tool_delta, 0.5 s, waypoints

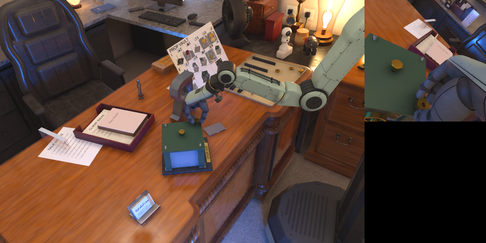R -4 826 982, 0 100 -2, -96 0 28, 18, tips 19 35 149, 31 72 150, 8 73 149, -14 52 68. Base. Camera 983, -5 65 76, 100 8 0

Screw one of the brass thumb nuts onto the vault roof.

R514520501500499498506t500497500i500505500m499505500r500500500 B500500500
